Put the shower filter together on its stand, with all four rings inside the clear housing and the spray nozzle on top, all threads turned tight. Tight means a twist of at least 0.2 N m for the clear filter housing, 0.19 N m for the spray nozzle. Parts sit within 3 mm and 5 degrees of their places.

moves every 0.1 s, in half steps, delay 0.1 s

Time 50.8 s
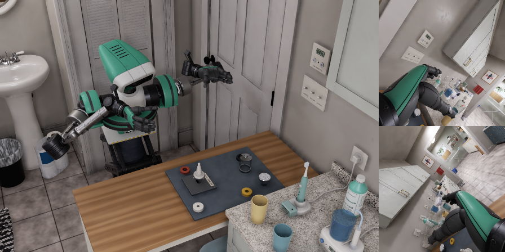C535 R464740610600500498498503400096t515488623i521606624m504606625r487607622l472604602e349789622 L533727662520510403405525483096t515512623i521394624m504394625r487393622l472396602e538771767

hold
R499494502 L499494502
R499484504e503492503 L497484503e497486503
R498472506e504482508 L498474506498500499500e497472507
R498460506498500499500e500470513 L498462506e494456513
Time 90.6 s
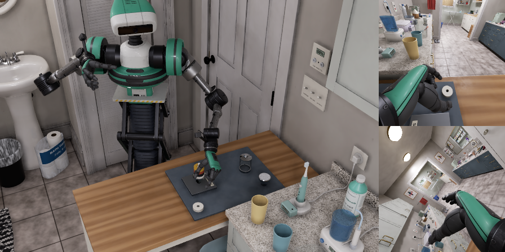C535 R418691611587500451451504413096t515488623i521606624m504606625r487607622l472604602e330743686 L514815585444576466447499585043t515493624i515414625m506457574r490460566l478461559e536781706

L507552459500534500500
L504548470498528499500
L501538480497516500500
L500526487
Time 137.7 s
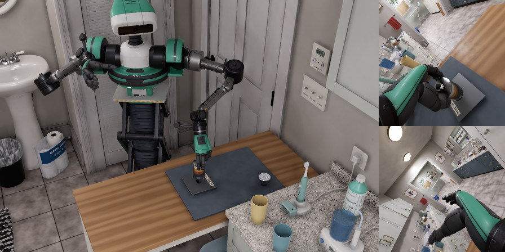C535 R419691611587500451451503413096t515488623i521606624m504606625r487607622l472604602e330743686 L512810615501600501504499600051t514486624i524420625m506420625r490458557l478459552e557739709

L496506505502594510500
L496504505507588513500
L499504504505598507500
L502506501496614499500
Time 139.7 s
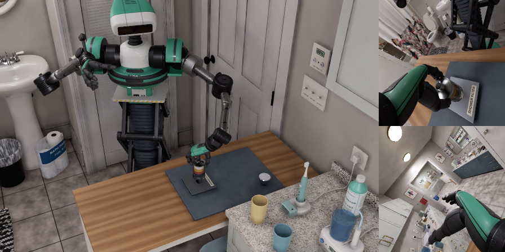C535 R418691611587500451451504413096t515488623i521606624m504606625r487607622l472604602e330743686 L512810615498600498588500453051t515486624i524420626m506420625r490458557l478459552e538748682

L503504500501572498500
L503504500501564498500
L503504500500554497500t498478496r499499499l500499499
L503506500500544497500
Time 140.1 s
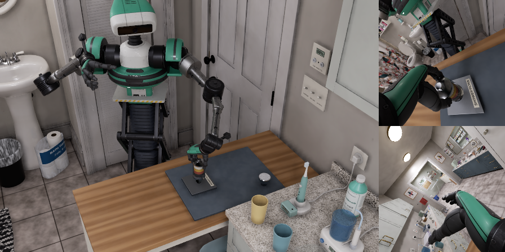C535 R418691611587500451451504413096t515488623i521606624m504606625r487607622l472604602e330743686 L511810615498600498557499418051t519486624i524419626m505421625r490457556l478458551e528748673

L503504500500532500500t494479496
L503504500500520500500
L503504500498514499500
L501500498500498500500t491478496
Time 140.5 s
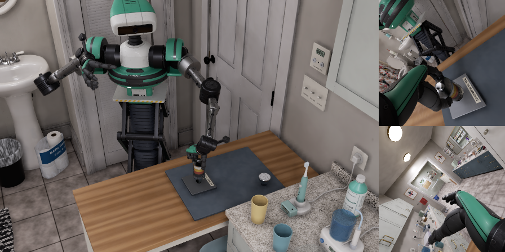C535 R418691611587500451451504413096t515488623i521606624m504606625r487607622l472604602e330743686 L511810615498600498543499410051t520486624i523419626m505421625r490457556l478458551e525748672

hold
Lt489478496
hold
Lt489479496
Lt494484498i500510499m501509498
Lt497495500i500503500m501503500
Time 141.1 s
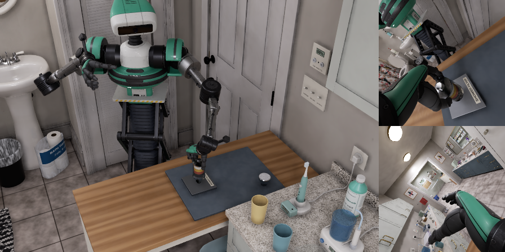C535 R418691611587500451451503413096t515488623i521606624m504606625r487607622l472604602e330743686 L511810615498600499547500412052t519487624i523419626m505421625r490457556l478458551e526748672

L501502498500504500500t500501500i500499500m500499500
Li500499500m500499500
L503498500t499502500i500499500m500498500
L502478501500500500500t499502500i500498500m500498500
L503456500500492500500t499506500i500495500m500494500r500501501l500501501
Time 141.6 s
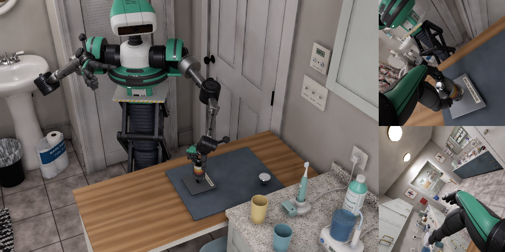C535 R418691610587500451451504413096t515488623i521606624m504606625r487607622l472604602e330743686 L511810615498600499545500411056t519489624i523416626m505418625r490457556l478458551e526747672

L510438500498466499500t498505500i500495500m501494500r500501502l501503503
L522434502498442499500t497504500m501496500r500502506l501503504
L550452502500428500500i501500500r500501504l500500504
L577478500500426500500r500501506l500500503
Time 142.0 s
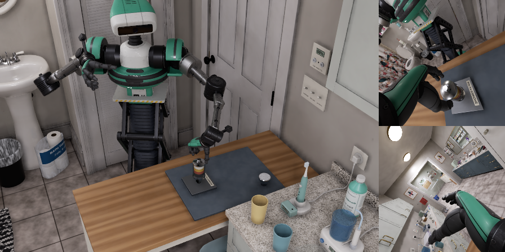C535 R418691610587500451451504413096t515488623i521606624m504606625r487607622l472604602e330743686 L514798615499600498565499424066t517493624i523412626m505412625r490458558l478460553e533745676

L588494499500426500500t499500500i500501500r500501505e551490551
L588498499499426502500l501500502e550488550
L587498500499426502500
L587500500500426500500r500500501l501500502
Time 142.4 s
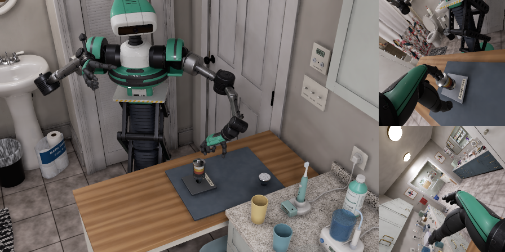C535 R419691610587500451451504413096t515488623i521606624m504606625r487607622l472604602e330743686 L534795614499600497598500478067t515494624i524412626m506412625r490460565l478460557e546742689

L587500500500426497500
L587500500500428497500
L588504499498428499500l500500501
L585512499498426499500
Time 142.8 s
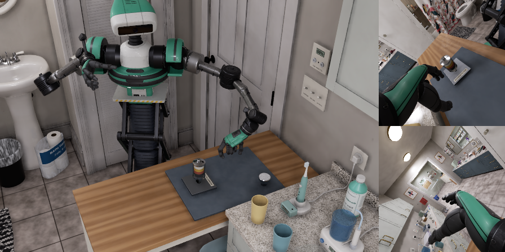C535 R418691611587500451451503413096t515488623i521606624m504606625r487607622l472604602e330743686 L553795615501600498594500533067t515494624i523412626m506412625r490460566l479460558e553741700

L582522500498426499500l500501501
L580534500498426499500
L572548499498428499500
L565558499501428498500
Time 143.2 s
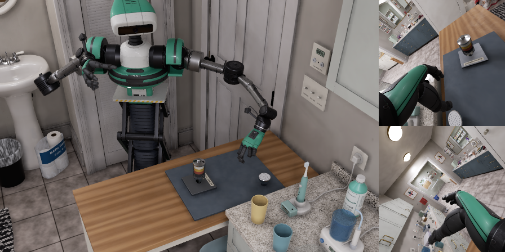C535 R418691611587500451451503413096t515488623i521606624m504606625r487607622l472604602e330743686 L572801615502600498562500579066t515494624i523412626m506412625r490460566l478461559e557740709

L557566499501428498500
L550568499500430497500
L541564500500442497500
L534554499498458499500
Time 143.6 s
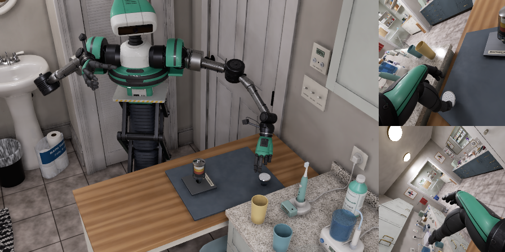C535 R418691611587500451451504413096t515488623i521606624m504606625r487607622l472604602e330743686 L584815615502600500514500599066t515494624i523412626m506412625r490460566l478461559e557742711

L526542500498478499500
L517530501e494510485
L508518499e495504483
hold
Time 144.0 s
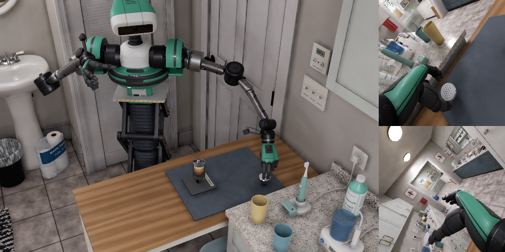C535 R418691611587500451451504413096t515488623i521606624m504606625r487607622l472604602e330743686 L589822615502600500499500600066t515494624i523412626m506412625r490460566l478461559e556744709

hold
hold
hold
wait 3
L504510501502500501500t500503500i500497500m501497500
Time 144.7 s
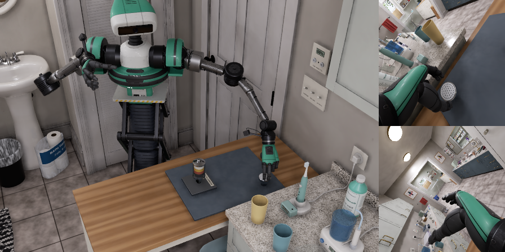C535 R418691611587500451451504413096t515488623i521606624m504606625r487607622l472604602e330743686 L590823614502600500500500600066t515494624i523412626m506412625r490460566l478461559e556744708

L509522502
L506528499500498503500
L503526500
L500520500
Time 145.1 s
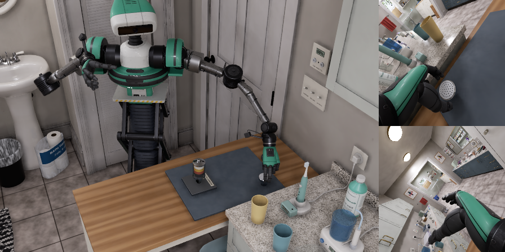C535 R418691611587500451451504413096t515488623i521606624m504606625r487607622l472604602e330743686 L591828614501600500499500600072t515496624i523410626m507410625r490460566l478461559e554747705

L499516502502500501500
hold
hold
hold
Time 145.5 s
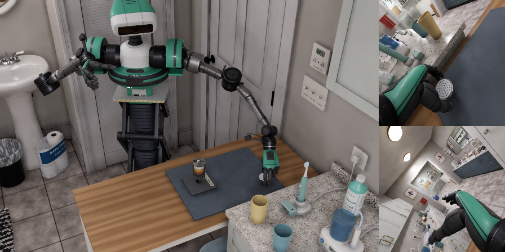C535 R418691611587500451451504413096t515488623i521606624m504606625r487607622l472604602e330743686 L591831615500600501499499600072t515497624i523410626m507410625r490460566l478461559e553749704

Lt500494500i500504500m500506500
Lt500489500i500510500m500511500
Lt500488500i500511500m500512500
L500500500t500490500i500511500m500506500
Lt500502500i500505500m499500500
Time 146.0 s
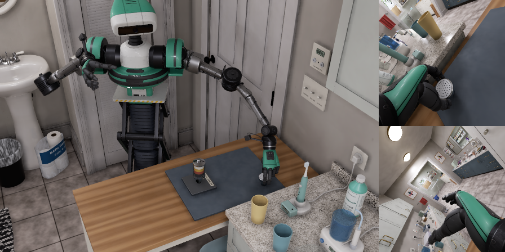C535 R418691611587500451451504413096t515488623i521606624m504606625r487607622l472604602e330743686 L591831615500600501499499600054t515488625i524419626m507419626r490460566l478461559e553749704

Lt500494499i500502499m500504499
Lt501485498i499505499m500508498r500500497l501499498
Lt502476497i499508499m500510498
Lt502478497i499509499r500500497l501499497
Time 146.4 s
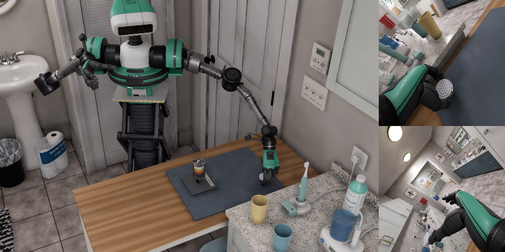C535 R418691611587500451451504413096t515488623i521606624m504606625r487607622l472604602e330743686 L591831614500600501499499600052t515487624i524420625m506420625r490460564l479461558e553749704

Lt501477496i499512498m499512497r500500497
Lt501478496m500513497l501500498
Li499512499r500500497l500500498
Ll500500498
L497488500r500499497l500500498
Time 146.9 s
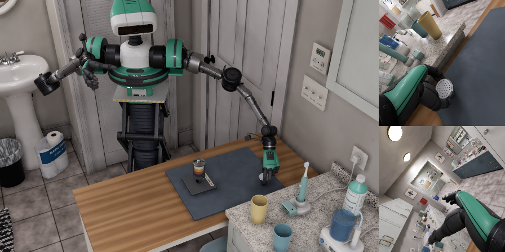C535 R418691611587500451451504413096t515488623i521606624m504606625r487607622l472604602e330743686 L591831614500600501499499600051t515486624i524421625m506421625r490460561l479460555e553749704

L492468501500498500500
L482452501500486500500r500499498l500499498
L472446503501470498500
L463444504501460498500r500499498l500499498
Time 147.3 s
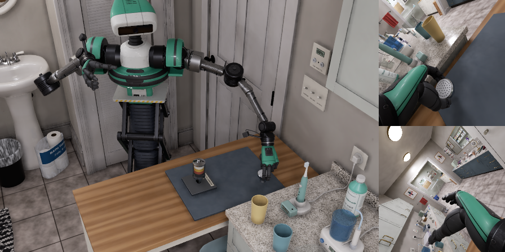C535 R419691610587500451451503413096t515488623i521606624m504606625r487607622l472604602e330743686 L587822615501600501488499599051t515487624i524421626m506421625r490459558l478459552e557742711

L458442502500456500500
L456442501500452500500
L454440499498450499500r499498499l500499499
L450436498498446499500
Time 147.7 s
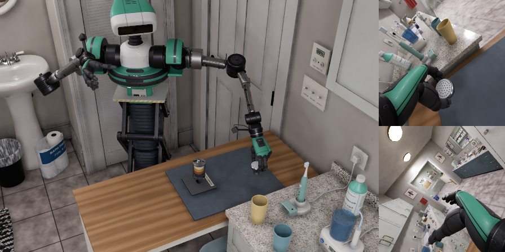C535 R418691611587500451451504413096t515488623i521606624m504606625r487607622l472604602e330743686 L577810615500600501456499590051t515487624i524421626m506421625r490458556l478459551e560736718

L446432500500444500500
L442432499500442500500
L436440500501442498500
L430448500501444498500
